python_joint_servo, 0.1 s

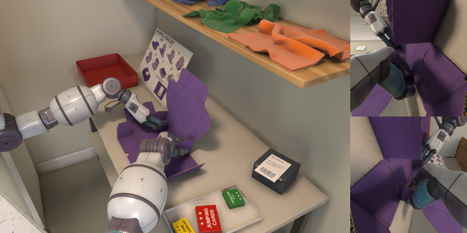R joints 34 30 -52 103 26 -33 -53, 659 22 38, 79 2 -61, -1 100 1, 0, tips 19 49 152, 28 66 154, 6 67 154. L joints 12 15 5 102 59 -60 -116, 656 245 32, 79 2 -62, -1 100 1, 40, tips 21 -28 153, 30 -88 155, 6 -88 154. Torso joints 549. Base. Camera 264 -706 779, 36 73 -58, 89 -45 -1
right.servo_j([0.591, 0.527, -0.904, 1.799, 0.448, -0.570, -0.921])
right.gripper.move(0.000)
right.move_thumb(0.019, 0.049, 0.152)
right.move_index(0.028, 0.066, 0.154)
right.move_middle(0.006, 0.067, 0.154)
left.servo_j([0.201, 0.265, 0.079, 1.786, 1.034, -1.055, -2.025])
left.gripper.move(0.040)
left.move_thumb(0.021, -0.028, 0.153)
left.move_index(0.030, -0.088, 0.155)
left.move_middle(0.006, -0.088, 0.154)
torso.move(0.549)
base.move(0.000, 0.000, 0.000)

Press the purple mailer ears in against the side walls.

right.servo_j([0.598, 0.524, -0.909, 1.791, 0.456, -0.576, -0.922])
right.move_thumb(0.029, 0.077, 0.141)
right.move_index(0.029, 0.046, 0.145)
right.move_middle(0.007, 0.058, 0.150)
left.servo_j([0.172, 0.277, 0.089, 1.845, 1.025, -1.089, -1.972])
left.move_middle(0.005, -0.088, 0.155)
